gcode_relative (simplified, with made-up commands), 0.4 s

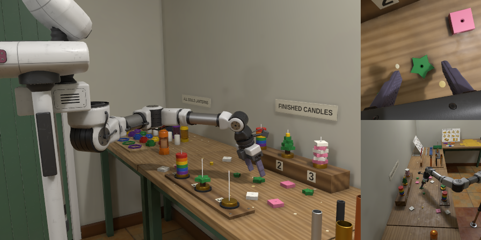R 870 3 49, 37 2 -93, 3 -100 0, 71. Base. Camera 161 -1128 483, 32 93 -17, 94 -33 -3

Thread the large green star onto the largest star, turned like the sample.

G91 G1 X0.8 Y-0.1 Z-28.0 A0.0 B0.1 C-0.5 S70.8
